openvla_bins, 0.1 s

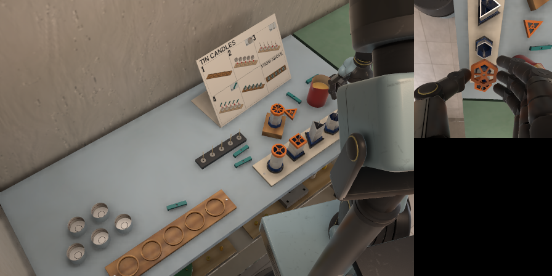R 518 -152 1532, 0 58 81, -59 -65 47, 46, tips 0 -34 176, 30 32 178, 0 36 178, -30 33 178. Base. Camera 1349, 0 -58 -81

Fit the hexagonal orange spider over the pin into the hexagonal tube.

123 133 130 128 128 128 53 128 128 128 128 128 128 128 128 128 128 128 128 128 128 128
